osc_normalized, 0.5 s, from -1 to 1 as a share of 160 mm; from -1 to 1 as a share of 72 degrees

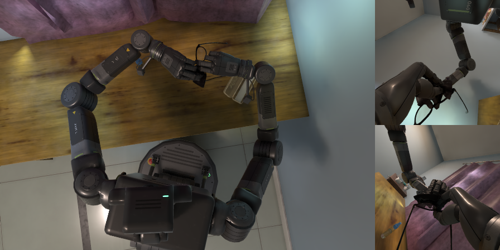R 498 -6 331, 17 83 -53, -30 55 78, 0, tips 14 42 123, 22 54 124, 6 58 125, -10 43 56, -22 42 51. L 455 -7 339, 6 -88 -48, 62 40 -67, 0, tips 13 -36 126, 24 -48 125, 6 -50 127, -10 -43 56, -22 -42 51. Base. Camera 186 -44 1313, 9 3 -100, 23 -97 -1

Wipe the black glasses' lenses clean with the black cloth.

[0.000, -0.002, 0.000, 0.000, 0.000, 0.000, 1.00, 0.000, 0.000, 0.000, 0.000, 0.000, 0.000, 0.000, 0.000, 0.000, 0.000, 0.000, 0.000, 0.000, 0.000, 0.000, -0.032, 0.078, -0.085, -0.064, 0.074, 0.033, 1.00, -0.002, 0.004, 0.001, 0.003, -0.006, 0.006, 0.002, -0.001, 0.000, 0.000, 0.000, 0.000, 0.000, 0.000, 0.000, 0.000, 0.000, 0.000]
